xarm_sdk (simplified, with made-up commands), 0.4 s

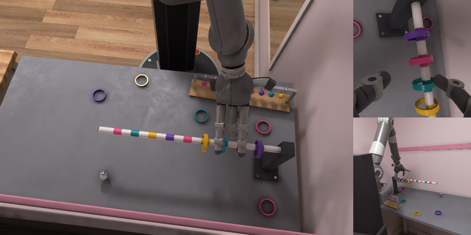R 639 41 1051, 48 10 -87, 79 -47 38, 67, tips 0 -46 176, 30 124 157, 0 44 178, -30 124 157. Base. Camera 881 -191 1784, -37 7 -92, 20 98 0
arm.set_servo_cartesian([638.6, 40.9, 1050.6, 156.5, -17.8, 66.8])
arm.set_gripper_position(373)
arm.move_thumb(0.0, -45.8, 175.7)
arm.move_index(30.3, 124.3, 157.3)
arm.move_middle(0.0, 44.2, 178.3)
arm.move_ring(-30.3, 124.4, 157.2)
base.move(0.0, 0.0, 0.0)

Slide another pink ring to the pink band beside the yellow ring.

arm.set_servo_cartesian([605.8, 129.9, 1045.9, 168.1, -5.8, 54.6])
arm.set_gripper_position(376)
arm.move_thumb(0.0, -45.9, 175.7)
arm.move_index(30.3, 124.5, 157.6)
arm.move_middle(0.0, 44.5, 178.3)
arm.move_ring(-30.3, 124.8, 157.4)
